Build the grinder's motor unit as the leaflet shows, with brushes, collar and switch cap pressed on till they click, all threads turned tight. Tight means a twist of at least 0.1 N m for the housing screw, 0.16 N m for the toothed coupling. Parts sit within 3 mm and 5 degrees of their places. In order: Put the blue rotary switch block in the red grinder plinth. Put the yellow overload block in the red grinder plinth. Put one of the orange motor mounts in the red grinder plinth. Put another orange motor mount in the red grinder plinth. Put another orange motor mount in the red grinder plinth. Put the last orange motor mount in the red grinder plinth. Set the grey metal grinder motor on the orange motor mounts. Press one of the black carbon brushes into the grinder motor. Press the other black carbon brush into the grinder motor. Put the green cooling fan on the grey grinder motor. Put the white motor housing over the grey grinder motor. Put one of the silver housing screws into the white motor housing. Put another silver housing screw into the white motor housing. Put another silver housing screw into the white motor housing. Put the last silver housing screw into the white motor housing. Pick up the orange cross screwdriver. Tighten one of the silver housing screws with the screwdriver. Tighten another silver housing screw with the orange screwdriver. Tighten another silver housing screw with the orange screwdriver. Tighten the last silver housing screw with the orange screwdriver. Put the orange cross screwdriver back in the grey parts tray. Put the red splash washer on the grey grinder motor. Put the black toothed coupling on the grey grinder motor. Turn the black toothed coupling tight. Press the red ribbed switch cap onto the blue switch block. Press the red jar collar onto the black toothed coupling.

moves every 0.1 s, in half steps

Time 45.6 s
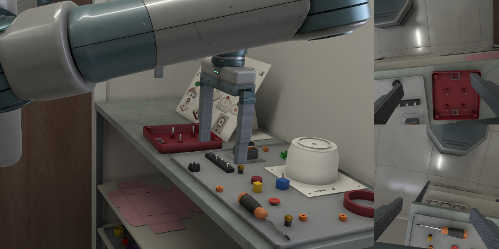C517 R521588497500600500454500589128e541507415 L475577633500600500454500589128e391520633

R498498498 L498498498
B501502501
B505508502
B511516504
B517525506
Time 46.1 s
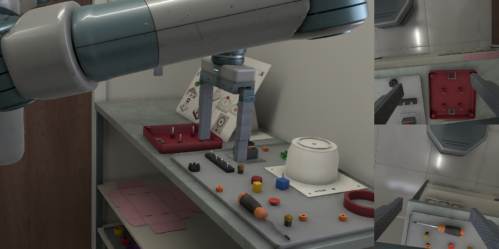C517 R521588502500600500453500588128e542507420 L474576638500600500453500588128e390520637

B521532508
R499500506 L499502506 B525539509
B529544511
B532549512
B535553513
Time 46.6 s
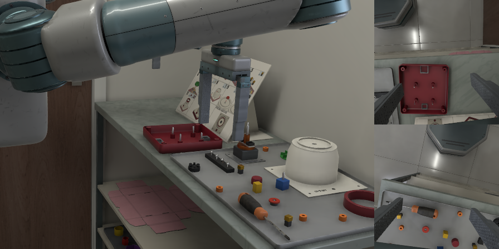C517 R523588535500600500450500587128e546507451 L470577669500600500450500586128e386520662

B537557514
B538558515
B537558515
B537557514
B536556513
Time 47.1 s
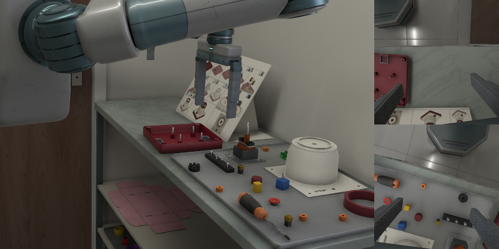C517 R522588580500600500445500584128e549507496 L462577711500600500445500584128e379520698

B534553513
B531549512
B529543511
B525537510
B520530508
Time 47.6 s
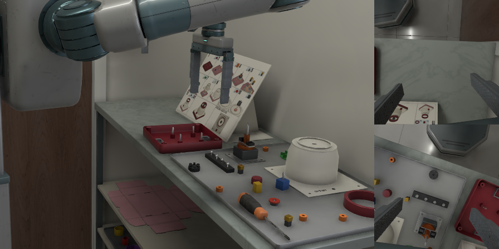C517 R519588614500600499442500581128e551507532 L454577742500600499442500581128e371520727

B515523505
B510515504
hold
hold
hold
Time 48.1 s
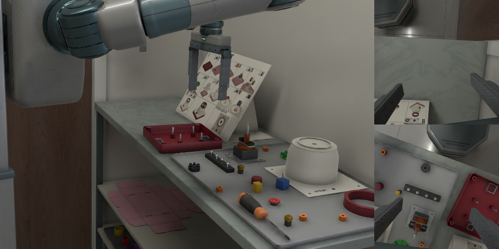C517 R519588620500600500441500581128e551507542 L452577748500600500441500581128e369520735

hold
hold
hold
hold
hold
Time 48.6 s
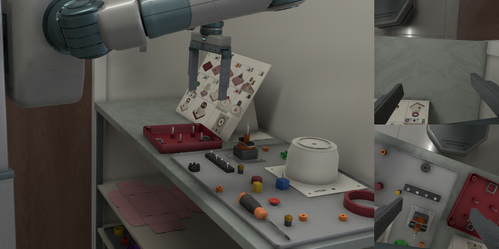C517 R519588621500600500441500581128e551507543 L453577748500600499441500581128e369520735

hold
hold
hold
hold
R513496486
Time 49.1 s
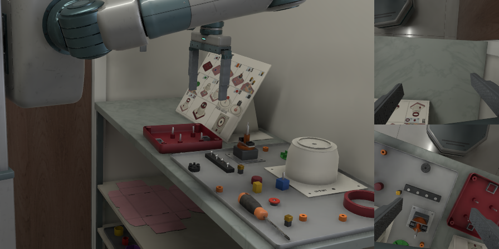C517 R519588620500600500441500581128e551507543 L453577748500600500441500581128e369520735

R530494471
R554504447
R576520431
R590536417500498500500e510538402
R597546412500498500460e504538399
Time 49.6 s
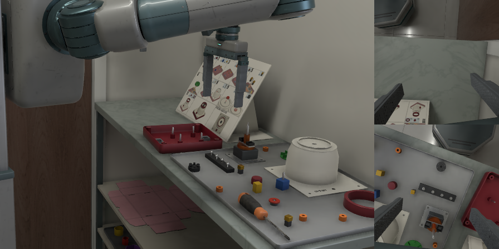C517 R531591610500600500441500581128e552511530 L453577748500600500441500581128e369520735

R597552412500498500460
R597554412500498498460
R595558412500498498460
R595560414500498498460
R595564414e490542423
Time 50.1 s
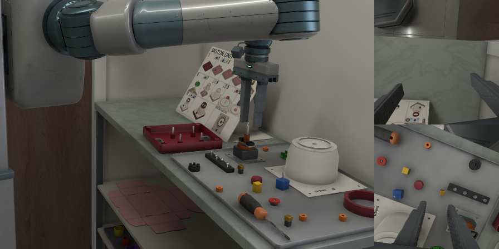C517 R550603593500600500440499580040e552519510 L453577748500600500441500581128e369520735

R593566415500498500500e488538431
R593570415
R588572419498498498500
R576572431498498498500
R561566444
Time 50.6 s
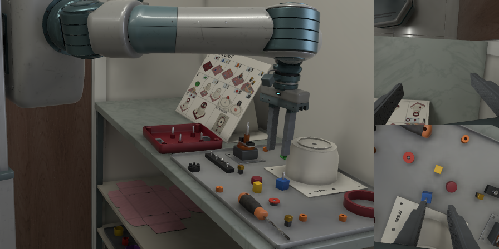C517 R568617578499600500438500579040e549527498 L453577748500600500441500581128e369520735

R537546464
hold
R505508493
hold
hold
hold
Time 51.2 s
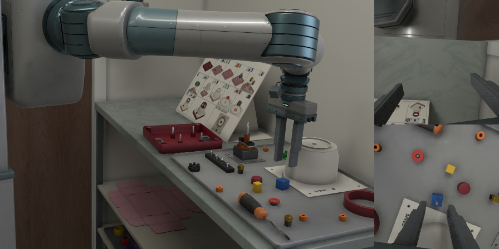C517 R571622574500600500438500579040e549530496 L453577748500600500441500581128e369520735

hold
hold
R498496498
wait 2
R496516497
R496536497
R496554497
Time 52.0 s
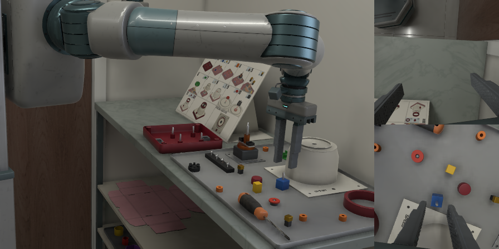C517 R571623574500600500438500579040e549531496 L453577748500600500441500581128e369520735

R498560500e506524513
R498558500e505520515
R498552500e505518515
R498536500e502514509
Re503508507
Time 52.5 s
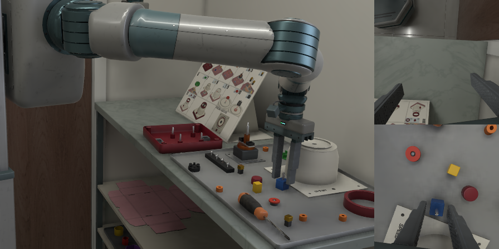C517 R571634574500600500438500579040e550535498 L453577748500600500441500581128e369520735

hold
R498500498502500500480
hold
hold
hold
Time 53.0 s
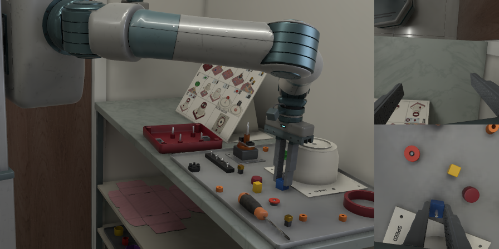C517 R571635574500600500438499579025e549536498 L453577748500600500441500581128e369520735

R498498500500500500494
hold
hold
R495480503
R488462508
R466448528500504500500
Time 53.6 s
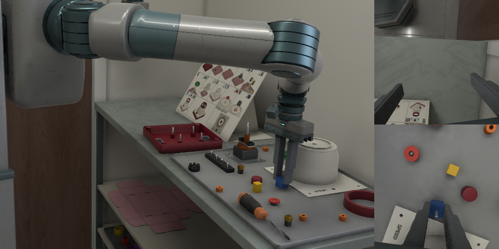C517 R570633575500600501438499579025e549535498 L453577748500600500441500581128e369520735

R440446550500506500500
R417450574500508500500e516474558
R403458588500510500500
R393466596500510500500
R391472598500510500500
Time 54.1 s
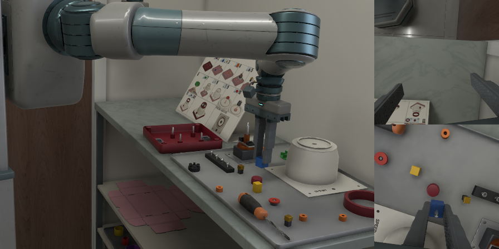C517 R556624589500600500443500582025e552530507 L453577748500600500441500581128e369521735

R388478599500510500500
R388482599500512500500e514492621
R386486599500512502500e509492628
R386488599500512502500e505494629
R386492601502510502500e498500634
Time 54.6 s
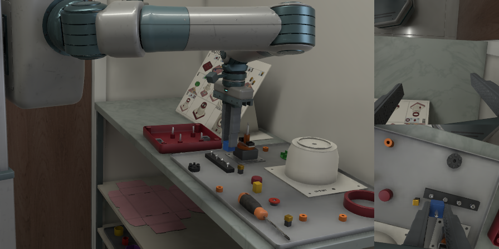C517 R534621609501600499449501586025e555528530 L453577748500600500441500581128e369521735

R386494601502510500500e491502639
R386498599502510500500e482506643
R388498599502512500500e476508640
R388502599502512500500e468510641
R388504599502512500500
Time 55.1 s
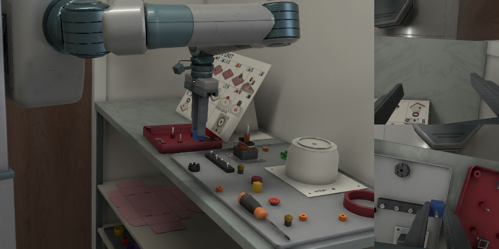C517 R512621629501600500456501590025e552529558 L453577748500600500441500581128e369520735

R389510598500510500500
R389514598500510500500
R391520598502510500500
R394530592502510500500
R413538576502508500500
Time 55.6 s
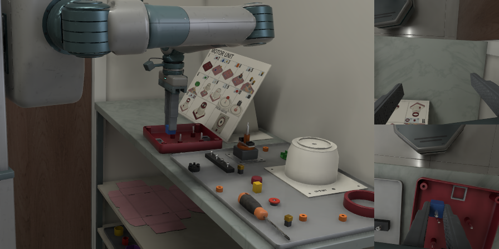C517 R491624649501600499463501593025e541533585 L453577748500600500441500581128e369520735

R435542555502506500500
R462534532
Re486512520
hold
hold
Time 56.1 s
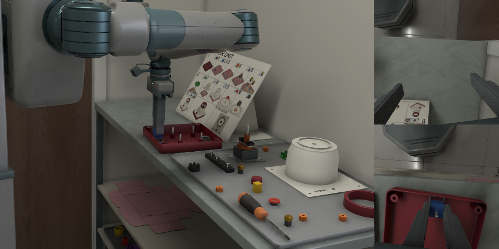C517 R483630657501600500465500594025e535538594 L453577748500600500441500581128e369520735

hold
R498498498
hold
R499500496
R497504493502500502500
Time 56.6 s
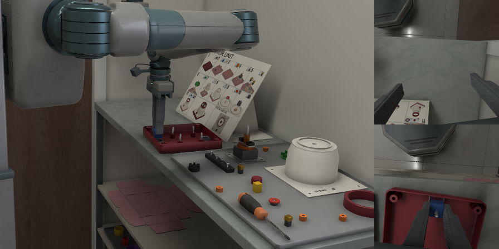C517 R483630657501600500465500594025e535538595 L453577748500600500441500581128e369520735

R497508493
R499510496
R499512496
R498514498
R498514498
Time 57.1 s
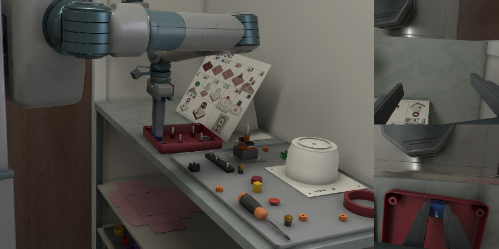C517 R482633656499600500465500594025e535540594 L453577748500600500441500581128e369520735

R498514498
R500512498
hold
R500504498500500500510
R498500498500500500509
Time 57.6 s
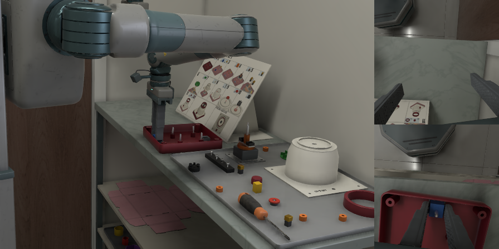C517 R483635656499600500465499594035e535541594 L453577748500600500441500581128e369520735

hold
hold
hold
R501498496
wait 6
R501498496
hold
hold
hold
R498482498
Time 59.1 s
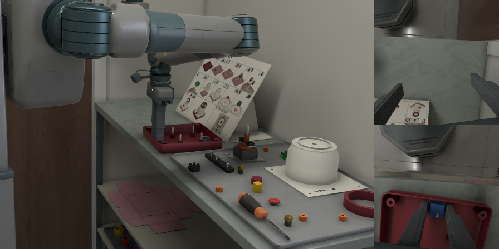C517 R483635656499600500465500594034e535541594 L453577748500600500441500581128e369520735

R498466498
R498446498
R501436494
R511434482
R525440464
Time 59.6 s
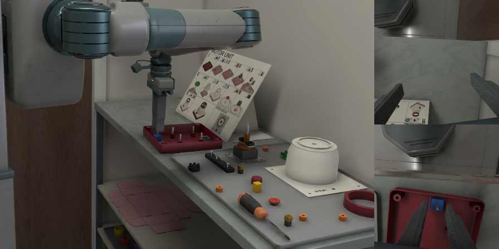C517 R483626656500600500465499594034e536536593 L453577748500600500441500581128e369520735

R546448437500498500500
R567458413
R580470395e557470388
R588478386500498500500
R589486382498496500500
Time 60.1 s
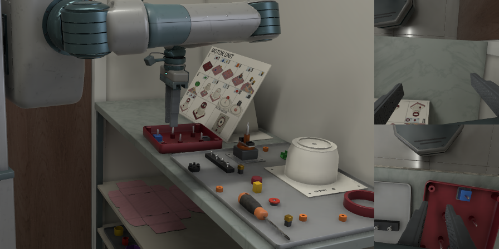C517 R495618640500600501464499593034e546529575 L453577748500600500441500581128e369520735

R589490382
R589496382498496500500
R589498382e530494357
R589502382e522494356
R589502382500498498500
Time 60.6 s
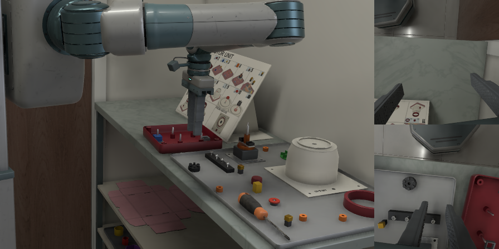C517 R513618617500600500462499592034e554527546 L453577748500600500441500581128e369520735

R589504382500496498500
R589506382
R589510382498496500500
R589512382e484508357
R589514382498498500500e477508362
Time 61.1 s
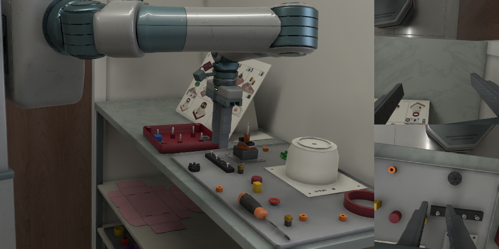C517 R531619595500600501460499592034e554528515 L453577748500600500441500581128e369520735

R589516382e470504373
R588518384498496498500e466512376
R586522386e463516390
R575528400e466518406
R562530418e473514434
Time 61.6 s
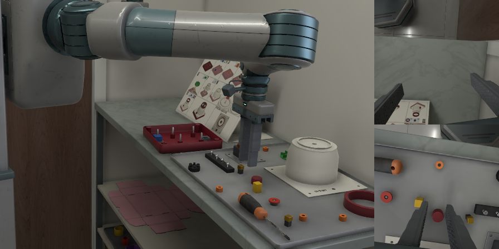C517 R548623572500600500458500591034e547531491 L453577748500600500441500581128e369520735

R540526446
hold
hold
hold
R498498498500500500500
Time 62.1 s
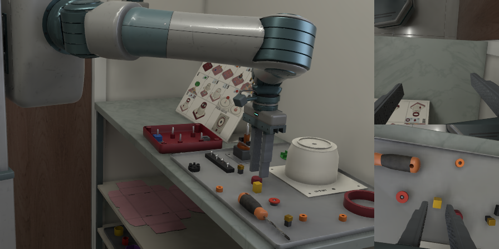C517 R553627566500600500458500591034e544532485 L453577748500600500441500581128e369520735

hold
hold
R498518500
R498536500
R496550499
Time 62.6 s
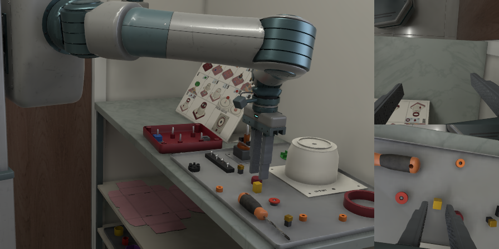C517 R553629566500600500458500591034e545533486 L453577748500600500441500581128e369520735

R498550500
R498536500
hold
R498506500
R498500500500500500478
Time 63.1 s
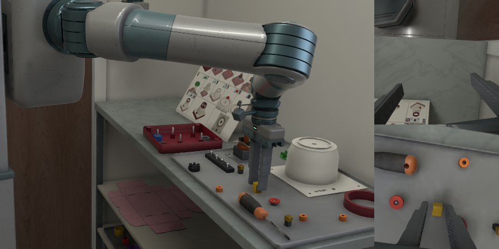C517 R553636566500600500458500591034e545536487 L453577748500600500441500581128e369520735

hold
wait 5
R498498498500500500494
hold
hold
R498478502
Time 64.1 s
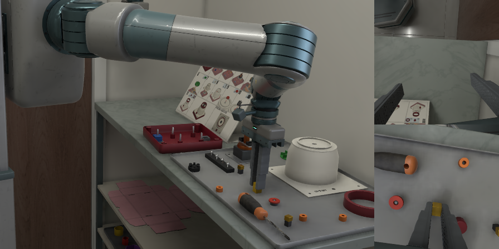C517 R553636566500600500458500591017e545536487 L453577748500600500441500581128e369520735

R497458508
R491436529
R482428552500502500500
R473430582e529466576
R466440606500502500500e535466598
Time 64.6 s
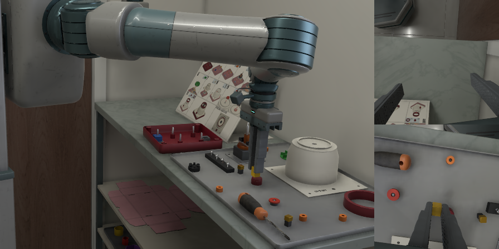C517 R551625573500600500459500591017e547532492 L453577748500600500441500581128e369520735

R462452621500502500500e537470621
R460462629e534478634
R460472631502504500500e528482637
R457478632
R457486634
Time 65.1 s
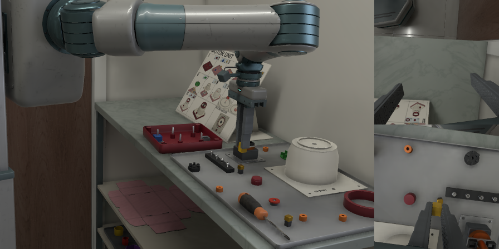C517 R544618598500600500460500592017e554527517 L453577748500600500441500581128e369520735

R457488634502502500500
R457494636
R459500635502502500500e494502643
R459502635502504500500
R459506635
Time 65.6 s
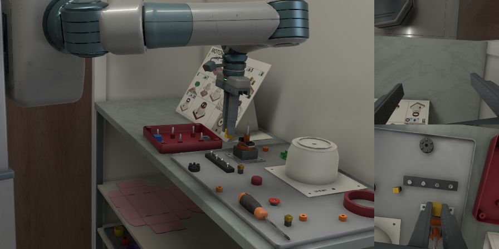C517 R536617625500600500462500592017e554526545 L453577748500600500441500581128e369520735

R457510632
R457514632502502498500
R457518632
R460522631502504498500
R460530627
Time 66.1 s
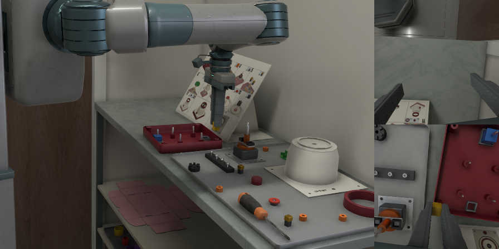C517 R528620652500600500463500593017e548531571 L453577748500600500441500581128e369519735

R464538621
R470546598
R479548571502502500500e456538575
R488536541
R495520517
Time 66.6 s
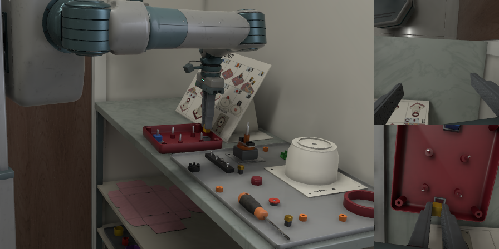C517 R523629671500600500465500594017e538538590 L453577748500600500441500581128e369520735

hold
hold
hold
hold
R498500498500500498500
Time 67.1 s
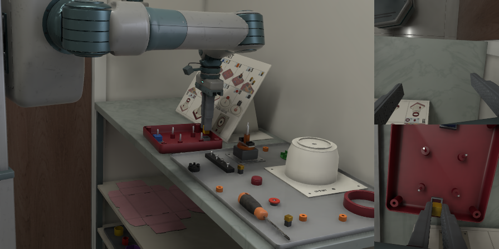C517 R523630671500600500465500594017e538538590 L453577748500600500441500581128e369520735

R499504496
R499506496498500498500
R499508496
R499508496
R499510496
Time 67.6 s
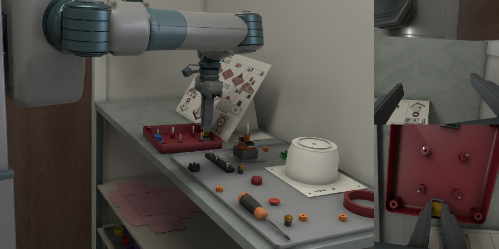C517 R522631671501600499465501594017e537539591 L453577748500600500441500581128e369520735

R498512498
R498514498
R500514498
R501514496
R501514496
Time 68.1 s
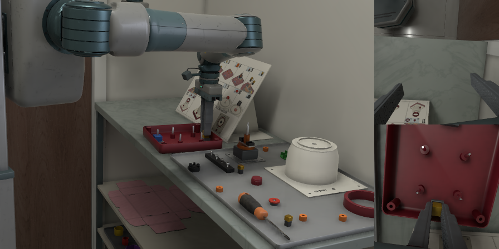C517 R522634671501600499465501594017e537541591 L453577748500600500441500581128e369520735

hold
R498504498500500500510
R498500498500500500509
hold
hold
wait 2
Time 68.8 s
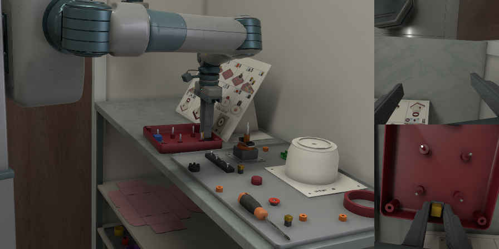C517 R522636671500600499465501594026e537542592 L453577748500600500441500581128e369520735

R501480496
R501462492
R508448477502504500500
R515448454502510500500
R529454420500522500500
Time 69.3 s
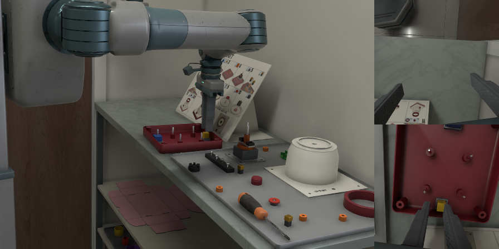C517 R524629667501600500468500595026e539537588 L453577748500600500441500581128e369520735

R540460391500534500500
R546470370500542500500
R550476363500546500500
R548484358500546502500e546478370
R550486359500546502500
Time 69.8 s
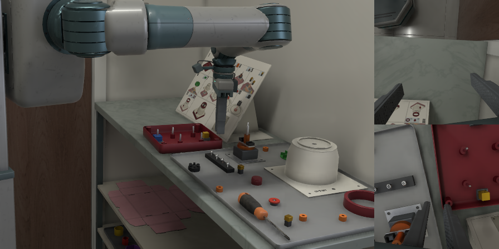C517 R533623643501600500496500600026e550532565 L453577748500600500441500581128e369520735

R550490359500546502500
R550494359498546502504
R550494359498546500500
R550496359498546500500e511492362
R549498356500546500500e503494360
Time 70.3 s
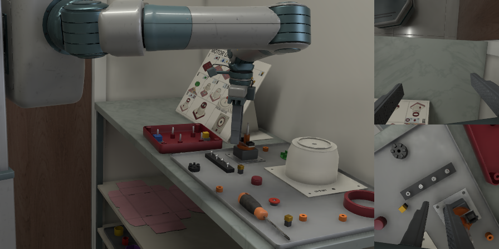C517 R543622615501600500527500596030e555529538 L453577748500600500441500581128e369520735

R549500356500546500500e497498363
R548500358500546500500e489500360
R550502359500548502500
R550504359500548502500
R550504359500546500500
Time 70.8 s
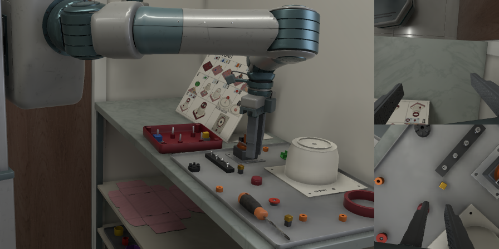C517 R553623588500600501556499583030e552529509 L453577748500600500441500581128e369521735

R550506359498546500500
R550506359498546500500e458508376
R550508359498546500500e454510386
R550510359500546500500e449510391
R550512361500546500500e446514397
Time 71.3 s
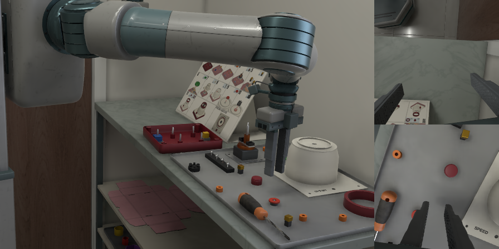C517 R563625560500600500579500561030e543531484 L453577748500600500441500581128e369520735

R550512361500546500500e444514404
R550514361500546500500
R548518362500546500500
R541524377500540500500
R535526399498530500500
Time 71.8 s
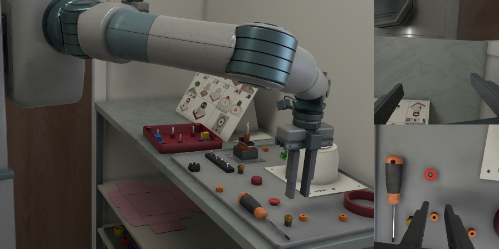C517 R573629534500600501594500535030e532535465 L453577748500600500441500581128e369520735

R522520433498518500500
R511512463
R503504486
hold
hold
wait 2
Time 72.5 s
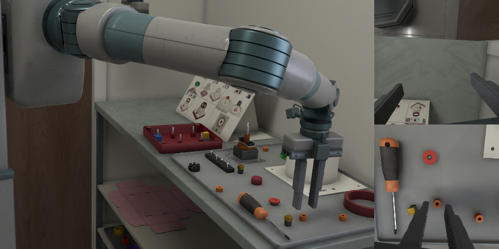C517 R575631528500600500595500530030e529536462 L453577748500600500441500581128e369520735

R498498502
hold
hold
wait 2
R498514502500500498500
R498530502
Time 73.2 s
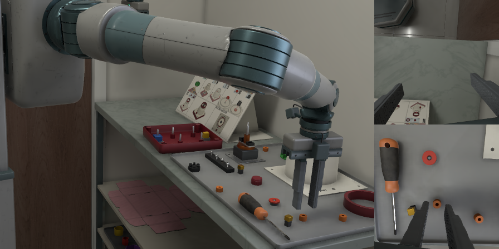C517 R575631528500600500595500530030e529536462 L453577748500600500441500581128e369520735

R498542502
R500544500
R498532500
hold
hold
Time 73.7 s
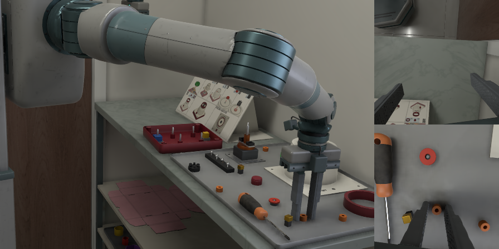C517 R575639529500600500595500530030e530537464 L453577748500600500441500581128e369520735

R498500500500500500483
hold
hold
hold
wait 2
R497480504
